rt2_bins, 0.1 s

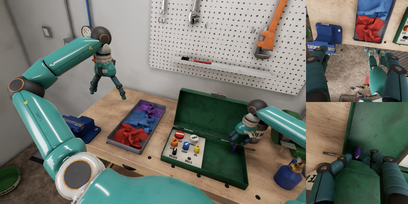R 551 -269 68, 9 -1 -100, -27 96 -3, 22, tips 0 -20 145, 12 19 146, -12 19 146. L 416 357 297, 0 0 -100, 0 -100 0, 126, tips 0 75 145, 12 -74 147, -12 -74 147. Base. Camera -119 7 665, 81 22 -55, 29 -96 5

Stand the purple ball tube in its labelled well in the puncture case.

0 128 128 126 128 128 128 221 128 125 130 128 130 129 128 129 129 128 128 128 128 128 128 0 128 128 128 128 128 128 128 128 128 128 128 128
